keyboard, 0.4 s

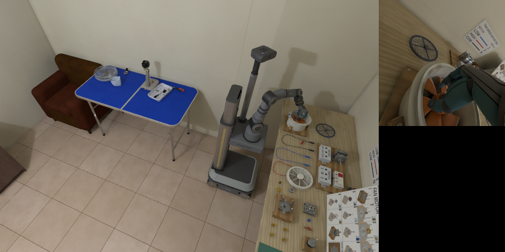R 929 1324 1273, 0 100 -1, 65 0 -76, 20, tips 15 17 104, 13 62 105, 5 37 62. Base. Camera 1421, 0 75 66, 100 0 0

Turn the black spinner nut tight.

> a37 s44 q2 x1 thumb -3 -2 0
